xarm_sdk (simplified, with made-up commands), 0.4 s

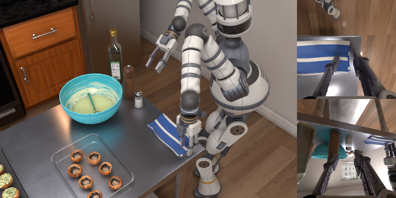R 362 112 143, 42 73 -53, -87 50 0, 44. L 195 461 22, -4 4 -100, -71 70 6, 39. Camera 260 1241 961, 8 -74 -67, -99 -11 0
right.set_servo_cartesian([361.6, 112.3, 142.8, -179.5, 58.0, -119.4])
right.set_gripper_position(311)
left.set_servo_cartesian([195.2, 460.6, 21.5, 176.5, 0.0, -134.9])
left.set_gripper_position(274)

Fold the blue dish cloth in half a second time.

right.set_servo_cartesian([361.7, 112.9, 142.5, -179.8, 57.9, -119.7])
left.set_servo_cartesian([173.4, 501.3, 13.4, 189.6, 0.0, -135.0])
left.set_gripper_position(273)
